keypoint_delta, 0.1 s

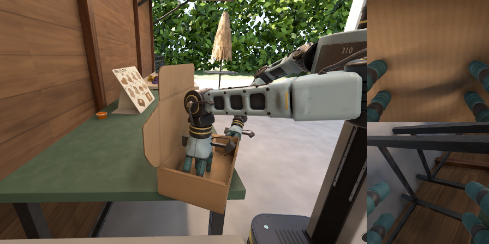R 224 416 733, -39 56 -73, -26 -83 -50, 75, tips 18 -46 131, 19 45 131, -19 46 131, -19 -46 131. L 47 326 423, 0 100 0, -37 0 -93, 81, tips 19 49 131, 19 -49 131, -19 -49 131, -19 49 131. Base. Camera 1122, 0 35 94, 100 -1 0

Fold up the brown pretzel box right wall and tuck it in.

R497466503500495495504502500t500500500i500500500m500500500r500500500 L491510503519500497515500489t500500500i500500500m500500500r500500500 B500500500
